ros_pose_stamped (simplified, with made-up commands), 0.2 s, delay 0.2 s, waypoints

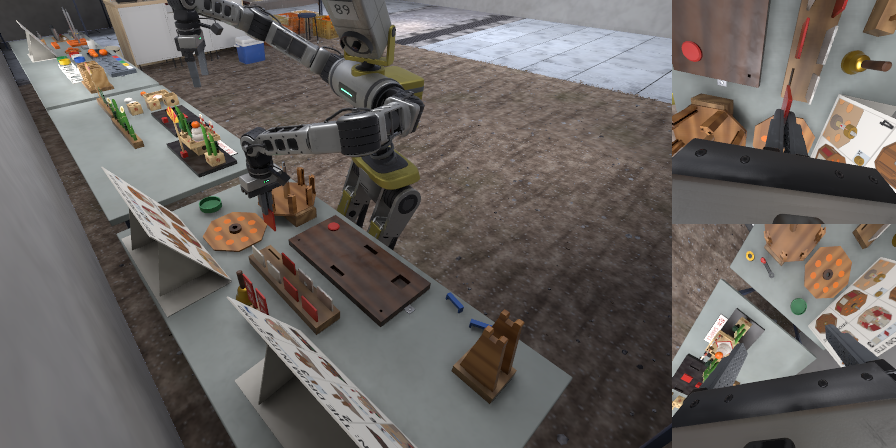R 510 -209 456, 0 1 -100, 34 94 0, 110. L 453 174 185, 0 0 -100, 97 24 0, 4. Base. Camera 623 1008 800, -33 -70 -63, -90 43 -1
right_pose: {position: {x: 0.5096, y: -0.2091, z: 0.4564}, orientation: {x: -0.174, y: -0.985, z: -0.003, w: 0.001}}
right_gripper: {position: 0.1100}
left_pose: {position: {x: 0.4532, y: 0.1735, z: 0.1849}, orientation: {x: 0.616, y: 0.788, z: 0.001, w: 0.002}}
left_gripper: {position: 0.0039}
base: {forward: 0.0000, left: 0.0000, turn_left: 0.000}

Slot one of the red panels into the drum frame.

right_pose: {position: {x: 0.5096, y: -0.2096, z: 0.4713}, orientation: {x: -0.173, y: -0.985, z: -0.001, w: 0.001}}
left_pose: {position: {x: 0.4129, y: 0.0503, z: 0.2625}, orientation: {x: 0.804, y: 0.595, z: -0.018, w: -0.007}}
left_gripper: {position: 0.0001}
base: {forward: -0.0004, left: 0.0000, turn_left: 0.000}
